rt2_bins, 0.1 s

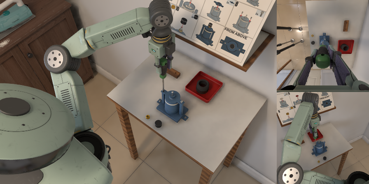R 649 37 290, 0 0 -100, 100 -2 0, 31. Base. Camera 140 -396 1064, 38 45 -81, 66 -74 -10

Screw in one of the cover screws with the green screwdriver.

0 131 131 128 129 129 150 255 128 128 128
